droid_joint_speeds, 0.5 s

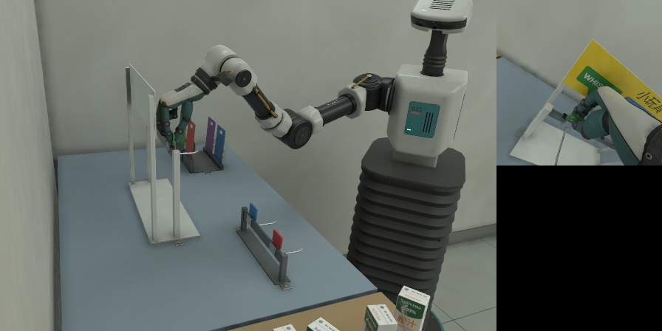R joints 74 29 63 -4 -90 22, 631 -555 262, 14 -9 -99, 69 -71 16, 0, tips 15 38 124, 24 52 126, 6 53 125, -10 43 56, -22 42 51. Torso joints 255. Base. Camera 1495 33 606, -85 -37 -37, -42 91 6

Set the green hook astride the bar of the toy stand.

[-0.01, 0.00, 0.02, 0.00, -0.01, 0.00, 0.89, -0.007, -0.053, 0.016, 0.007, 0.035, 0.010, 0.002, 0.028, 0.009, 0.000, 0.000, 0.000, 0.000, 0.000, 0.000, 0.000, 0.000, 0.000, 0.000]
